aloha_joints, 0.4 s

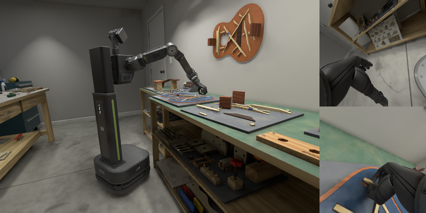R joints -54 133 -7 81 83 -33 109, 480 -608 810, -1 -1 -100, 29 -96 0, 0, tips 15 30 90, 16 46 91, 5 37 55, -8 34 49, -18 34 45. L joints 8 43 -112 78 135 68 -31, 128 288 436, 6 5 -100, -98 -21 -7, 81, tips 13 10 103, 18 -89 104, 3 -90 105, -11 -90 102, -24 -88 86. Torso joints 642. Base. Camera -842 -1207 1035, 75 62 -22, 63 -77 -5
[0.132, 0.750, -1.955, 1.355, 2.352, 1.195, -0.539, 1.00, 0.013, 0.010, 0.103, 0.018, -0.089, 0.104, 0.003, -0.090, 0.105, -0.011, -0.090, 0.102, -0.024, -0.088, 0.086, -0.944, 2.316, -0.119, 1.408, 1.445, -0.582, 1.906, 0.00, 0.015, 0.030, 0.090, 0.016, 0.046, 0.091, 0.005, 0.037, 0.055, -0.008, 0.034, 0.049, -0.018, 0.034, 0.045, 0.642, 0.000, 0.000, 0.000]

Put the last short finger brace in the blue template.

[0.132, 0.750, -1.954, 1.355, 2.352, 1.194, -0.539, 1.00, 0.013, 0.010, 0.103, 0.018, -0.089, 0.104, 0.003, -0.090, 0.105, -0.011, -0.090, 0.102, -0.024, -0.088, 0.086, -0.957, 2.313, -0.119, 1.409, 1.423, -0.571, 1.933, 0.01, 0.015, 0.034, 0.089, 0.017, 0.043, 0.089, 0.005, 0.038, 0.055, -0.008, 0.035, 0.049, -0.018, 0.034, 0.045, 0.642, 0.000, 0.000, 0.000]
